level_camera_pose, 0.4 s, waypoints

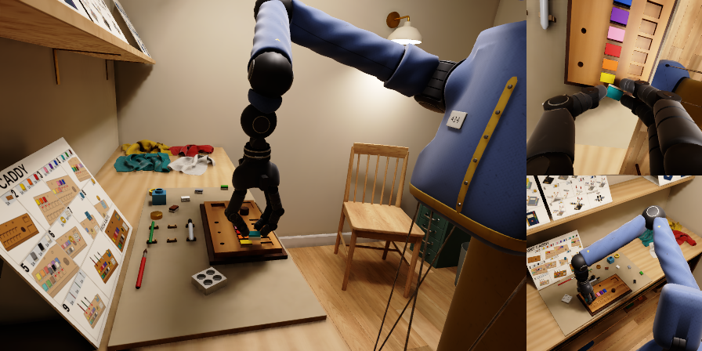R 4 342 673, 3 100 9, 91 -6 40, 21, tips 0 -23 176, 15 18 177, -15 22 178. Base. Camera 1237, 2 30 96, 100 -8 0
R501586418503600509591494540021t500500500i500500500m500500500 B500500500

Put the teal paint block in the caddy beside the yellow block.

R509591426505599514582488556019t500501500i500502500m500496499
